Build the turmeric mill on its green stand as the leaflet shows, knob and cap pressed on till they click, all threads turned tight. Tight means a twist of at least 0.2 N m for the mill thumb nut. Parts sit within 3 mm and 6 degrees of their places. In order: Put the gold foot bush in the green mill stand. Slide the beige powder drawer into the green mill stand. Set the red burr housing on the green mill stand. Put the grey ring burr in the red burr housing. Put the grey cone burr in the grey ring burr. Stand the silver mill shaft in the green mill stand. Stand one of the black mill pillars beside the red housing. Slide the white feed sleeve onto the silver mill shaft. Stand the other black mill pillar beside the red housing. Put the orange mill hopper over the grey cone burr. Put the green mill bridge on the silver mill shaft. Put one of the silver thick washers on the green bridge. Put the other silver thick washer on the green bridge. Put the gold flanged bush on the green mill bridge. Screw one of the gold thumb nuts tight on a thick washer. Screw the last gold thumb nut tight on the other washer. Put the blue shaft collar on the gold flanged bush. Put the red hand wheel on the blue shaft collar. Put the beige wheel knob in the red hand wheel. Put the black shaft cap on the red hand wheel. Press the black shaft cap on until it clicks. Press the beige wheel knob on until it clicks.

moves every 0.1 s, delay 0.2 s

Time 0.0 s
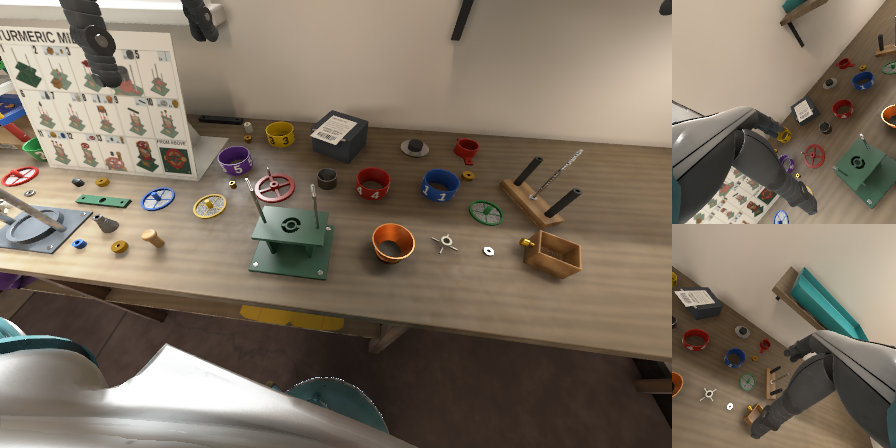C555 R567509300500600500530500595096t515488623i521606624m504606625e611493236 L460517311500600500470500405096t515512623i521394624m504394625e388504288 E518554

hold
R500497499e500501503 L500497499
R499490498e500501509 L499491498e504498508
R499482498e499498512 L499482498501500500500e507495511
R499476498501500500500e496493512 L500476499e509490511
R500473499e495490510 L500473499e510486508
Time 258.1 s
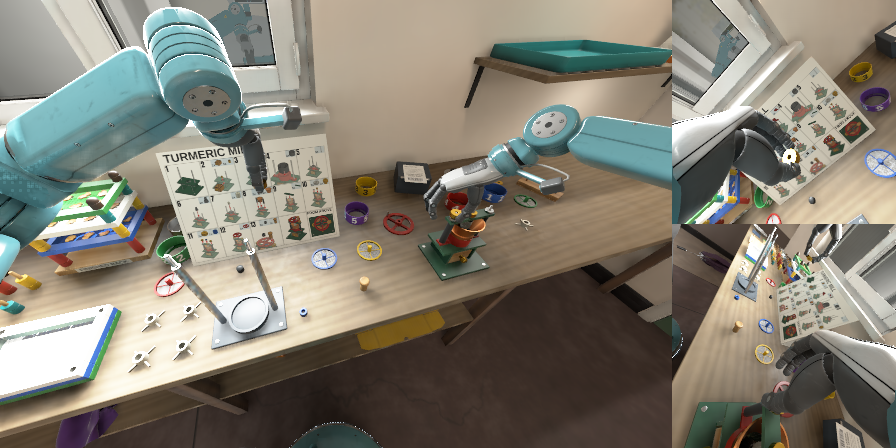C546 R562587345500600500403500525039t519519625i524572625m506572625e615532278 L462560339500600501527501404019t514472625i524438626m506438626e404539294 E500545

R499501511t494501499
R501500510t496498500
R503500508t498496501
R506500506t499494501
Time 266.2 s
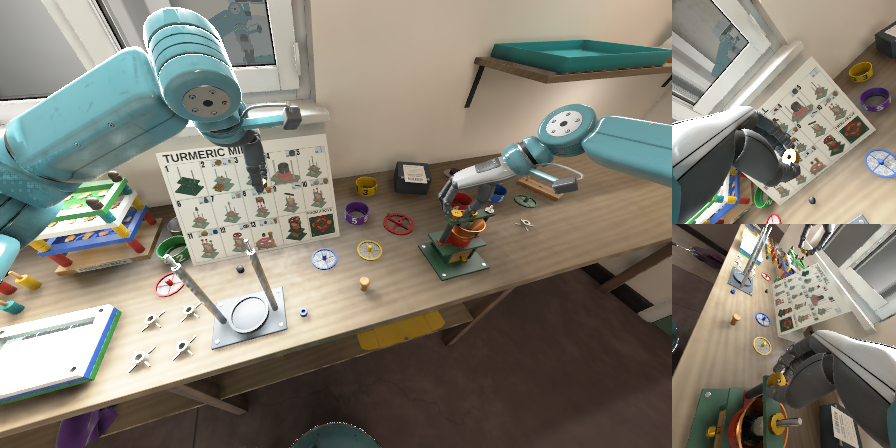C546 R569588347500600500407500538016t515530624i525562625m506560625e619532274 L462560339500600501527501404019t515472624i524438626m506438626e404539294 E500545

R499499500500524500500t503523492i498490497m499490496e506490490
R499499500500524500500t503526490i498489496m499489495
R499499501500524500500t504529489i498487496m500488495
R499499501500525500500t504532487i497486495m500486493e500487495
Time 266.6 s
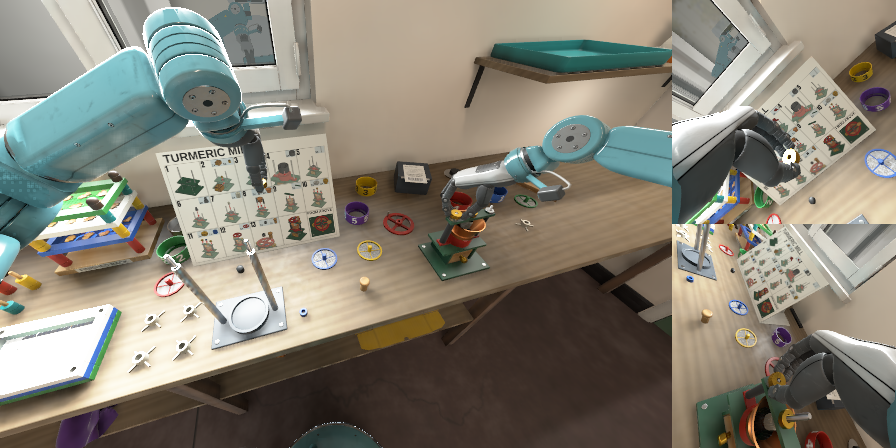C546 R569587347500600500426500567016t515530624i524562625m506560625e621528269 L462560339500600501527501404019t515472624i524438626m506438626e404539294 E500545

R499499501500525500500
R499499501501519500500
R499499501501510500500i498486495
hold
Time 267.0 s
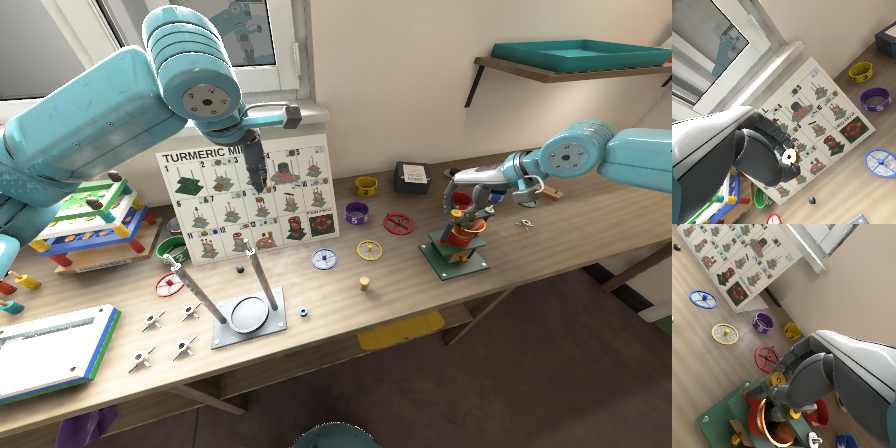C546 R569588347500600500453500588016t514530624i523562625m507560625e622524268 L462560339500600501527501404019t515472624i524438626m506438626e404539294 E500545

hold
Lt501494499i499503499
R499499500500501500500
R499500500499510500500
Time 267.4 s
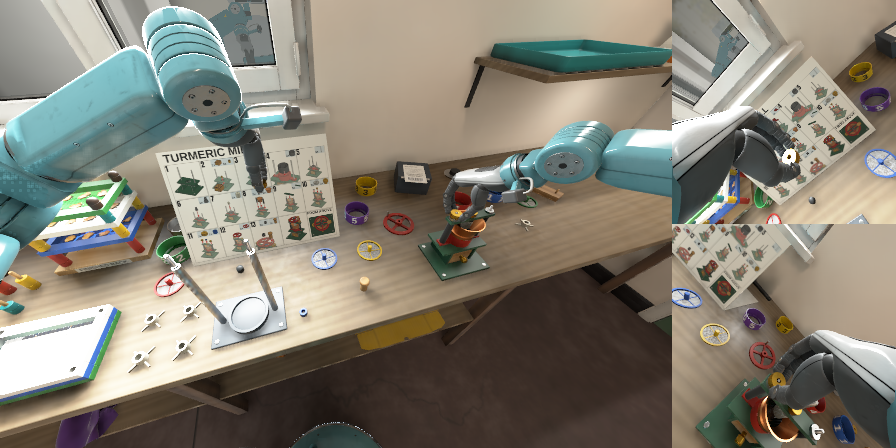C546 R569587347500600500457500591016t513530624i524561625m507560625e622524268 L462560339500600501527501404019t515472624i524438626m506438626e404539294 E500545

R499500500499520500500
R499499500500526500500t507532487
R499499501500527500500
R499499501500527500500
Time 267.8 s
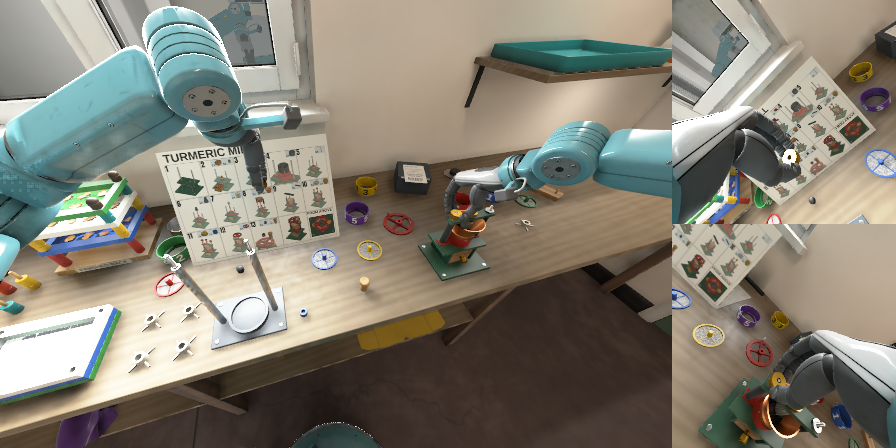C546 R569588347500600500475500597016t513530624i524561625m507560625e621523268 L462560339500600501527501404019t515473624i523438625m506439626e404539294 E500545

R499499501500527500500
R499500501500527499500
R498499501500527499500
R498499501500527500500e483493517
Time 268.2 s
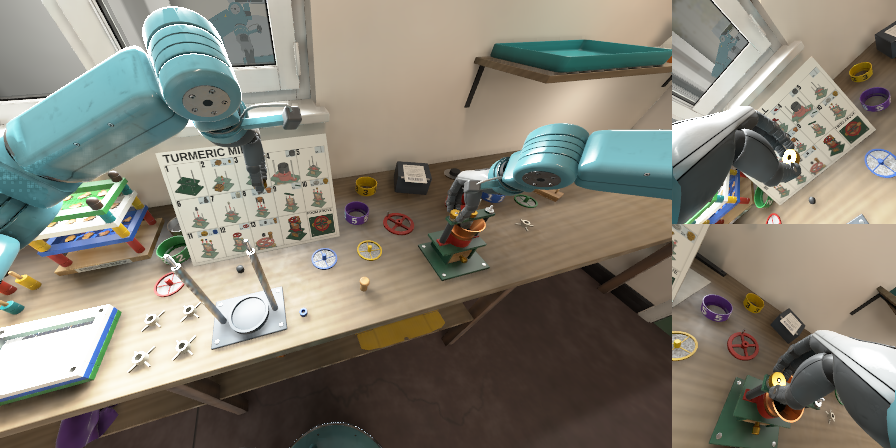C546 R569588347499600500513500599016t514530624i524562625m507560625e617521273 L462560339500600501527501404019t515473624i523438625m506439626e404539294 E500545

R499499501500525500500
R499499501500517499500t508532486
hold
hold
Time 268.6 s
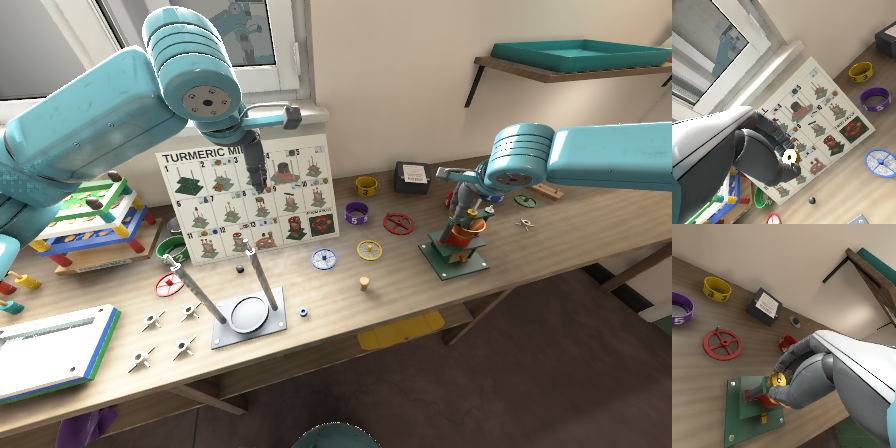C546 R570587347500600500547500588016t513530624i524561625m507560625e611519278 L462560339500600501527501404019t515473624i523438625m506439626e404539294 E500545

hold
R500500500
hold
hold
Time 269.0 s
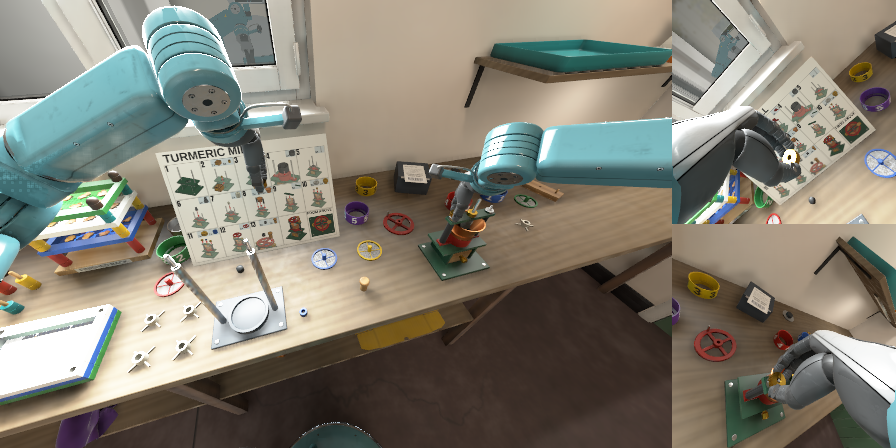C546 R570587347500600500550500587016t514530624i524562625m507560625e611519279 L462560339500600501527501404019t515473624i523438625m506439626e404539294 E500545

R499500501
R500500500500500500500
hold
Lt499493499
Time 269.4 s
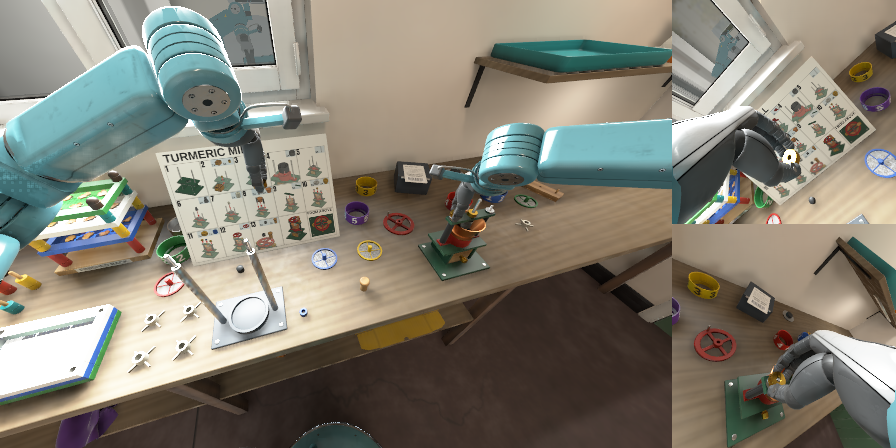C546 R570587346500600501550499587016t516531624i524562625m507560625e611519279 L462560339500600501527501404019t515473624i523438625m506439626e404539294 E500545

hold
Rt503522492i498489496m499490495
Rt501507498i499497499m500497499
Rt500499500i500501500m500501500
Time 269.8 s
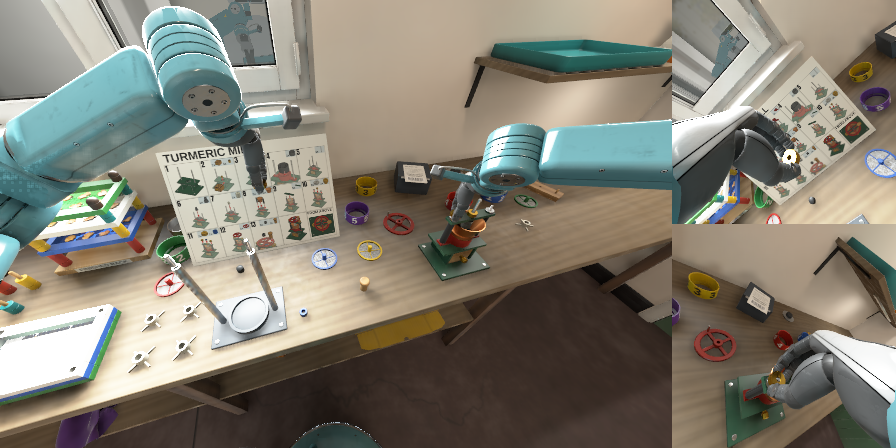C546 R570587346500600501550499587016t517531624i524562625m507560625e612519278 L462560339500600501527501404019t515473625i523439625m506439626e404539294 E500545

Rt500499500i500501500m500501500
Rt500499500i500502500m500502500
Rt500498500i500502500m500502500
Rt500494500i500506500m500508500
Rt500491500i499509500m500511500
Rt499494500i499506500m500511500
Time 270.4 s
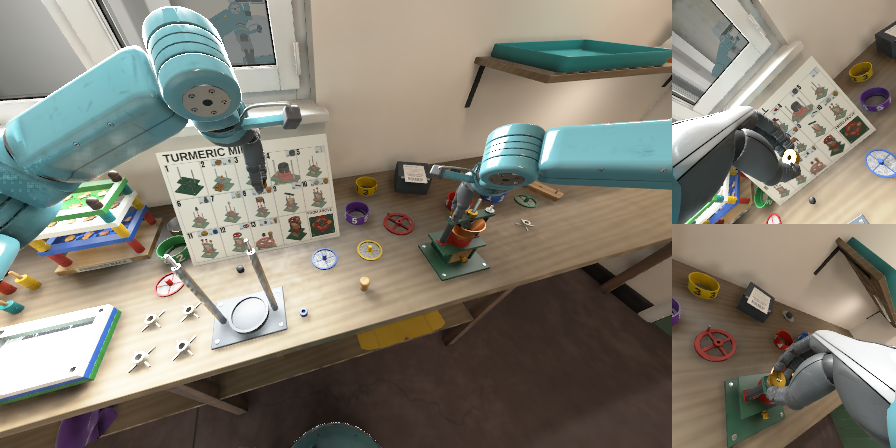C546 R570587346500600501550499587022t516527624i525566625m507563625e612519278 L462560339500600501527501404019t514473625i523439625m506439626e404539294 E500545

Rm500504500
Rt499500500
hold
hold
R499500501499483500500
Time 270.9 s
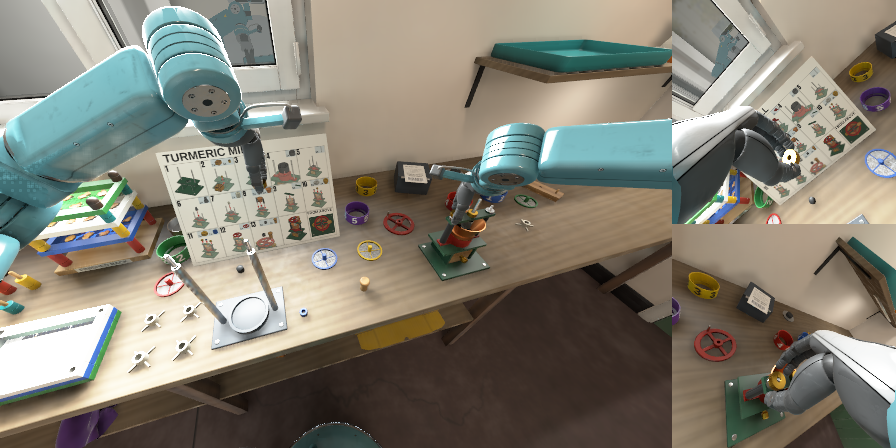C546 R570587346500600501550499587037t515521624i524573625m507573625e612519278 L462560339500600501527501404019t514473625i523439625m506439626e404539294 E500545

R499500502499466500500
R500499501500458500500e522509477
R500499500501458500500
R500499500501458500500
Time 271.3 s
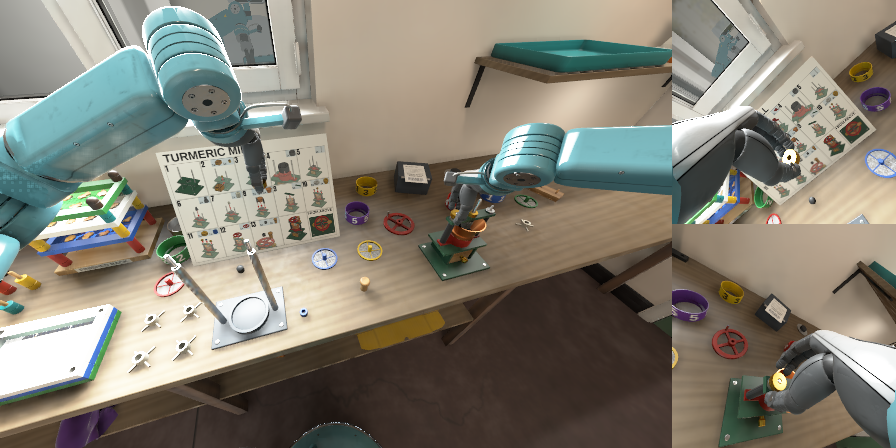C546 R569588347500600499521501598037t515521624i524573625m507573625e615521275 L462560339500600501527501404019t514473625i523439625m506439626e404539294 E500545

R500500500500459500500e509506489
R501500500500460500500
R500500501500460500500e503517501 Le500500500
R500501500500459500500e501527506
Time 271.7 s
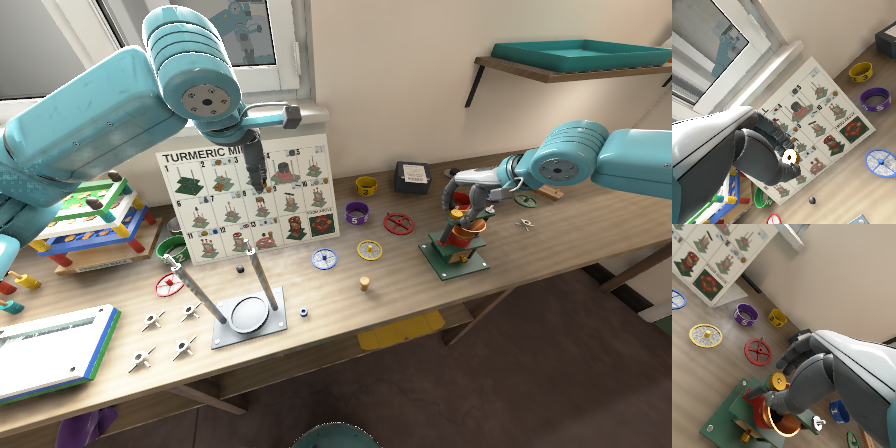C546 R569587347500600500463500593037t515521624i524573625m507573625e621524268 L462560339500600501527501404019t514473625i523439625m506439626e404539294 E500545

R501501500500458500500
R500500500500457500500
R499499500500457500500
R498500499501469500500
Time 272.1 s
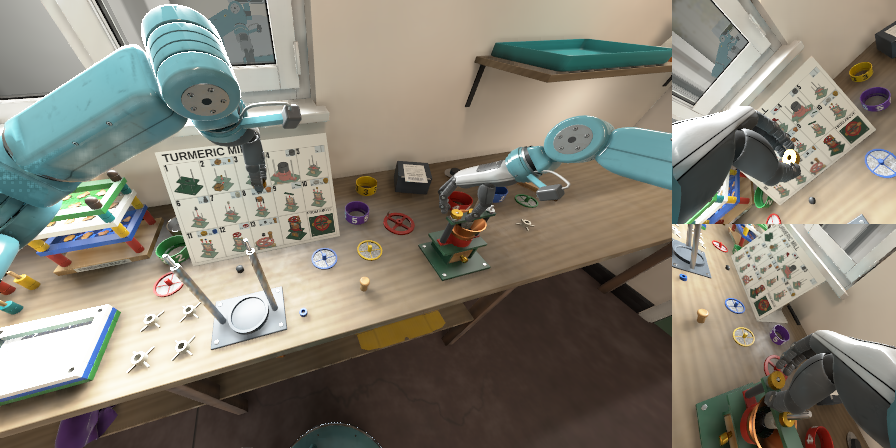C546 R570587347500600500418500558037t515521624i524573625m507573625e622532270 L462560339500600501527501404019t514473625i523439625m506439626e404538293 E500545

R499500500501485500500
hold
R500500500500500500500
hold
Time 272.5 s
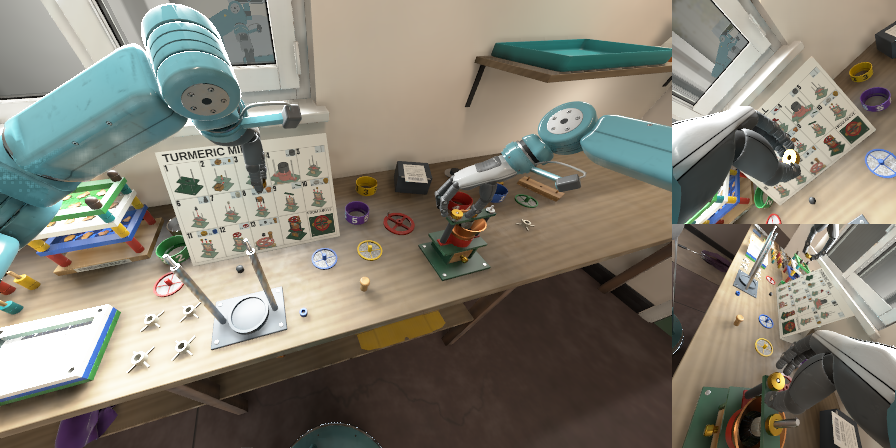C546 R569587347500600500403500525037t515521624i524573625m507573625e617535277 L462560339500600501527501404019t514473625i523439625m506439626e404538294 E500545

Rt500504500i500496500m500496500
Rt500505500i500495500m500495500 Lt501492498i500502499
Rt500505500
Rt500504500i500495500m500495500
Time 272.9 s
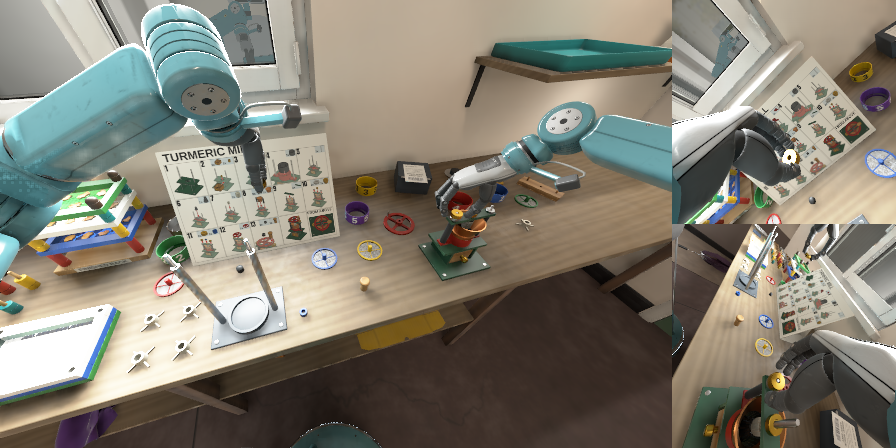C546 R569587347500600500403500525032t515524624i524570625m507570625e617535277 L462560339500600501527501404019t514473625i523439625m506439626e404538294 E500545

Rt500504500i500495500m500495500
Rt500501500i500495500m500495500
Rt500499500i500495500m500495500
R500500500i500495500m500495500
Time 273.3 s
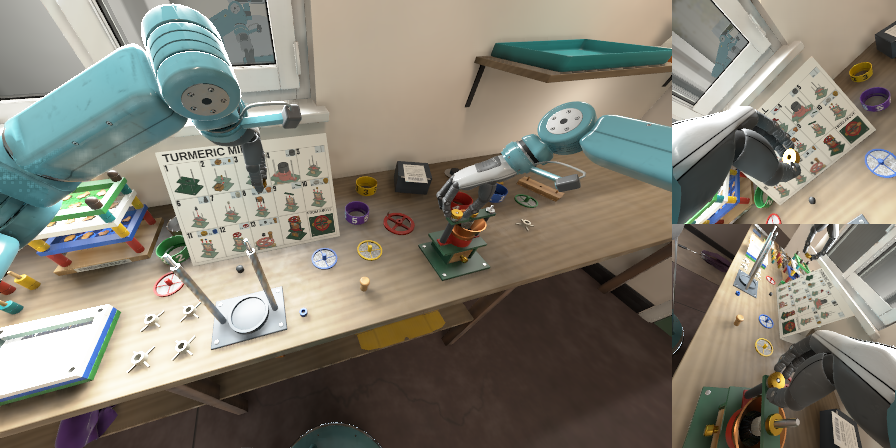C546 R569587347500600500403500525023t515527624i524565625m507565625e617535277 L462560339500600501527501404019t515472625i523438625m506438626e404538294 E500545

Ri500499500m500495500
Rt501509499i499496499m500497499
Rt502521494i498491497m499492496
Rt503528490i498487495m499489494
Rt502522493i498489496m499490495
Rt502522493i498487496m500488495
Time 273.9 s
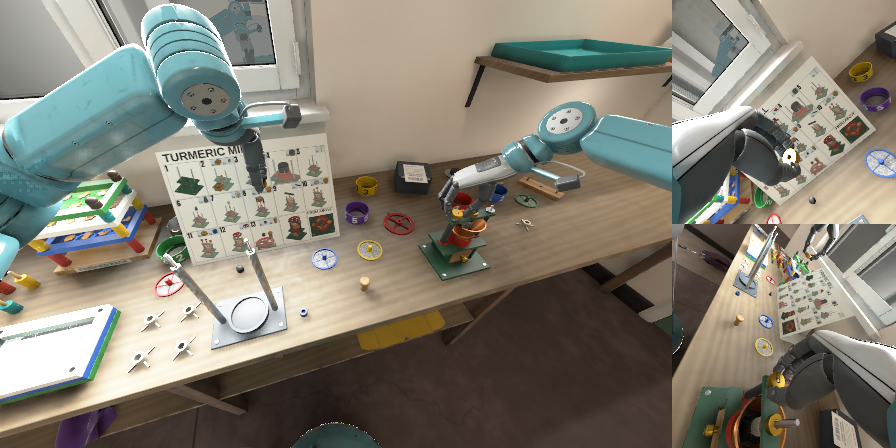C546 R569587347500600500403500525018t515528624i524562625m506561625e617535277 L462560339500600501527501404019t515472625i523438625m506438626e404538294 E500545

R500500500500503500500
R500500500500512500500e506494492
R500500500500520500500m499489495
R501500500500524500500t502523492
R501500500500524500500
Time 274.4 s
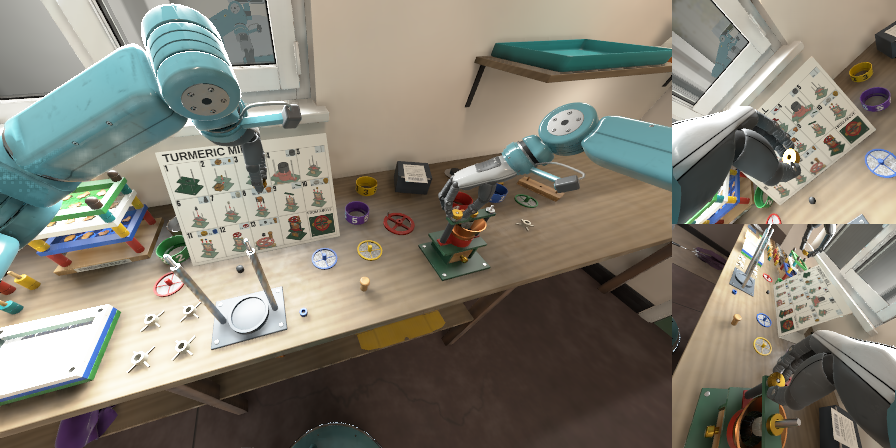C546 R569587347500600500405500532017t515528624i524561626m507560625e618534276 L462560339500600501527501404019t515472625i523438625m506438626e404538294 E500545

R500500500500524500500t502525491i498487495m499487494
R500500500500524500500t503527490i497486495m499486494
R500500500500524500500t503528489m499486493
R500500500500524500500e502490495
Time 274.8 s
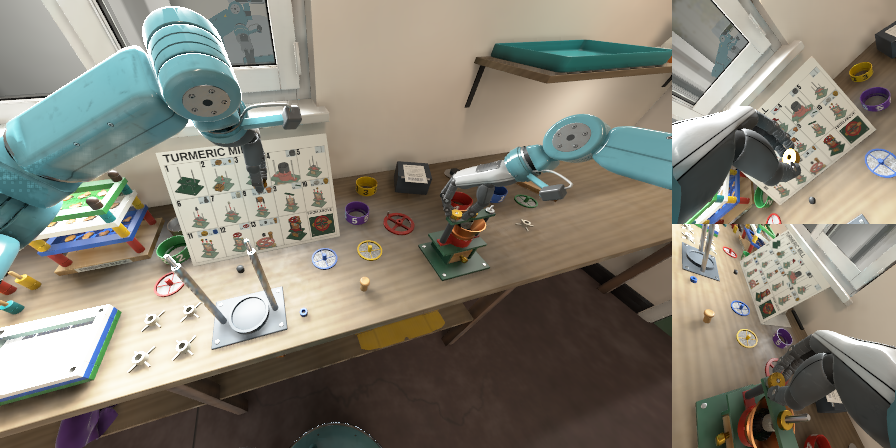C546 R569587347500600500424500565017t514529624i525560625m507561625e622532269 L462560339500600501527501404019t515472625i523438625m506438626e404539294 E500545

R500500500500525501500t504529489i497486494m498485493
R500500500500522501500t505530489i497485494
R500500500500513500500t505530488
Rt506531488
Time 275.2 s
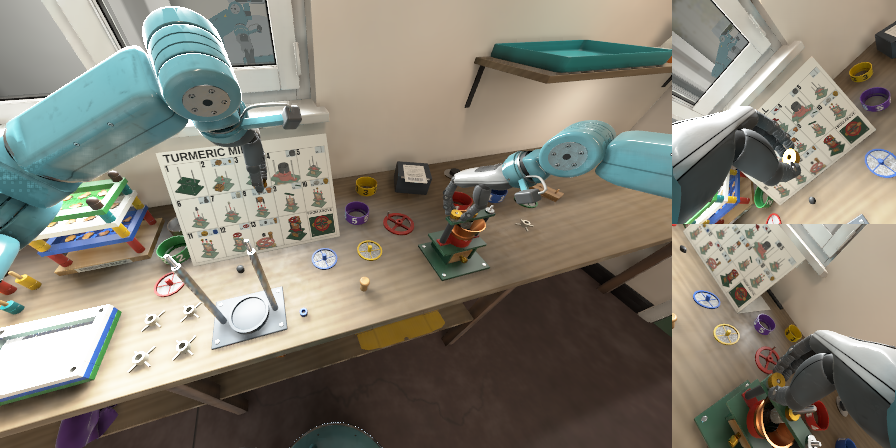C546 R569587347500600501451500587017t513529624i524560625m506561625e623529267 L462560339500600501527501404019t515472625i523438625m506438626e404539294 E500545

Ri497485494m500485493
hold
hold
R500500500499508500500
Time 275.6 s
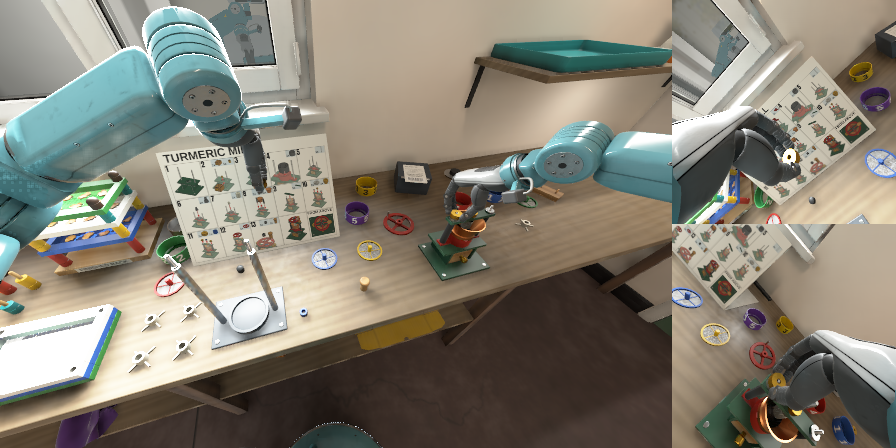C546 R569587347500600501457500590016t513529624i524560625m505559625e623528267 L462560339500600501527501404019t515472625i523438625m506438626e404539294 E500545

R500500500499518500500
R500500500500525500500
R500500500501527500500e496494506
R500500500500527500500
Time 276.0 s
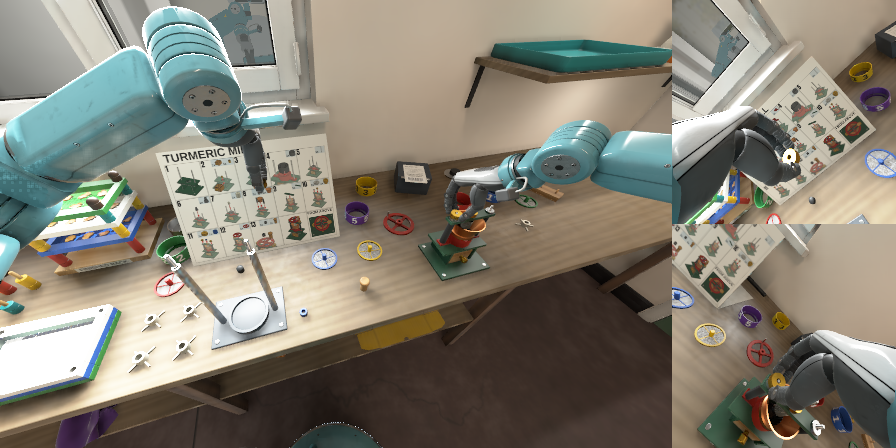C546 R569587347500600500468500595016t514529624i524560625m505559625e622528268 L462560339500600501527501404019t515472625i523438625m506438626e404539294 E500545

R500500500500527501500
R499500500500527501500
R499500500500527500500e487493515
R499500500500527500500
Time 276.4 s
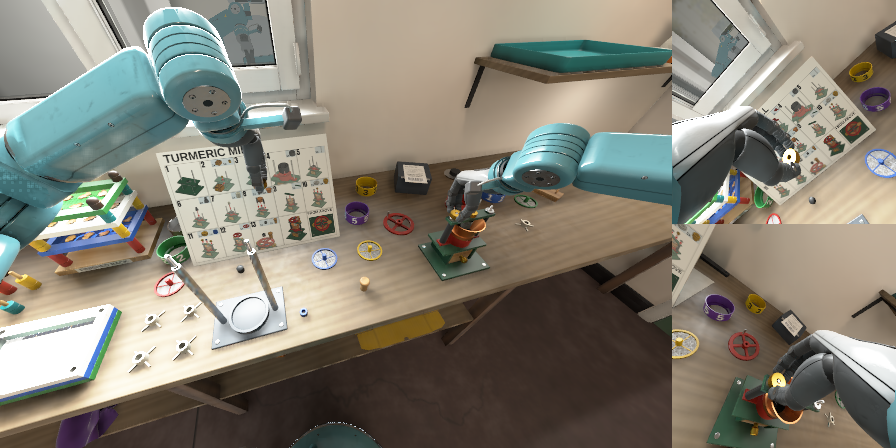C546 R570588347500600500510500599016t514529624i524560625m505559625e619526272 L462560339500600501527501404019t515472625i523438625m506438626e404539294 E500545

R499500500500526500500
R499500500500519500500
hold
Ri497484494m500486493
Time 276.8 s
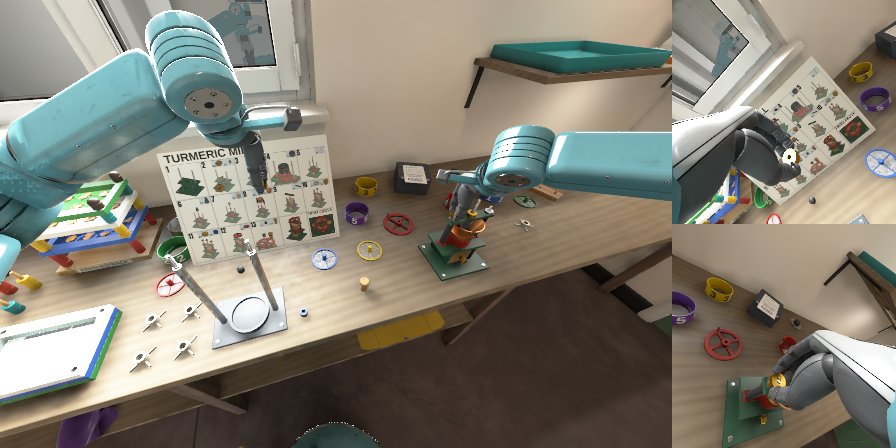C546 R570588347500600501542499591016t513529624i523560625m505559625e614524278 L462561339500600501527501404019t515472625i523438625m506438626e404539294 E500545

Rt508531487
Lt499493498i500502500
Rt505521493i498489496m500490495
Rt501505499i500497499m500497499
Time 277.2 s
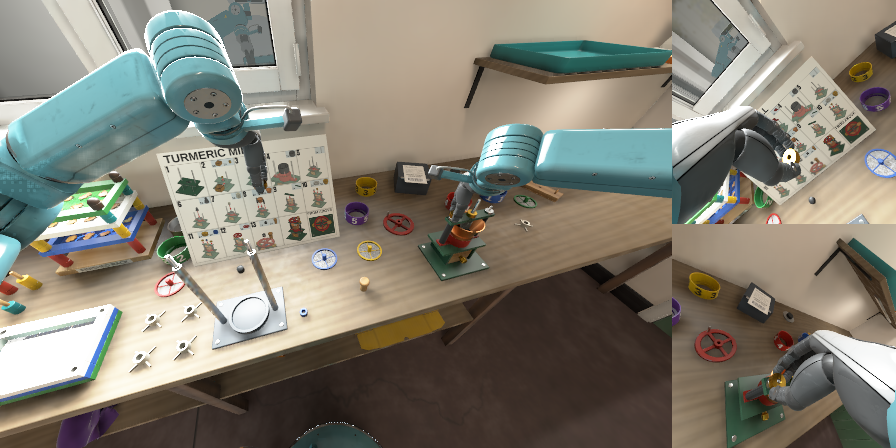C546 R569588347500600501549499587016t513529624i523560625m505560625e613524279 L462561339500600501527501404019t515472625i523438625m506438626e404539294 E500545

Rt499499500i500501500m500501500
Rt499498500m500501500
Rt500498500i500502500m500501500
Rt500498500i500502500m500502500 Lt500492498m500505498
